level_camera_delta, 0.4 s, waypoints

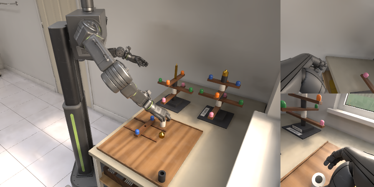R 125 668 911, 20 89 41, 90 0 -43, 47, tips 13 9 104, 20 69 105, 5 69 106, -8 34 56, -17 33 50. L 22 542 1415, 65 51 -57, -58 -15 -80, 81, tips 13 10 103, 18 -89 104, 3 -90 105, -11 -90 102, -24 -88 86. Base. Camera 742, 0 49 87, 100 1 0

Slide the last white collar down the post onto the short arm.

R506535509500500500485t499506500i500492500m500491500r500500500l500500500 L500500500
